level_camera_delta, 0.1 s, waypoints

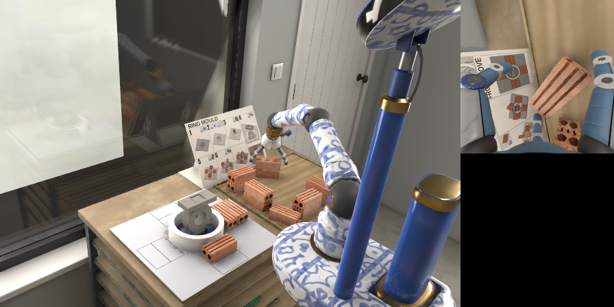R 246 877 1711, 2 87 49, -3 49 -87, 142, tips 0 -54 147, 81 47 141, -81 46 141. Base. Camera 984, 3 46 89, 100 -7 0

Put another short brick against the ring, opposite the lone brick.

R500502500501501501500t500501500i500500500m500500500 B500501500
